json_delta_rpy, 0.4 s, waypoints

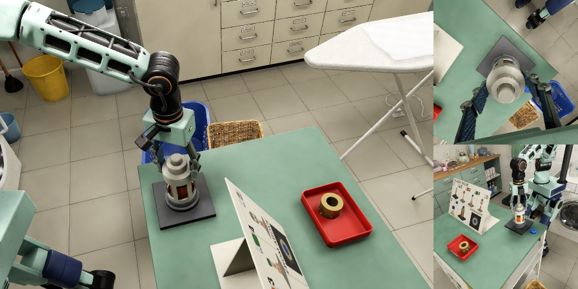R 466 220 993, 0 1 -100, -95 31 0, 75. Camera 588 -320 1652, -3 69 -73, 100 2 -2

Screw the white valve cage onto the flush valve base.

{"arm": {"position": {"x": 0.0, "y": 2.2, "z": -1.0}, "rotation": {"roll": -0.2, "pitch": 0.7, "yaw": -21.1}, "grip": 0.73}}
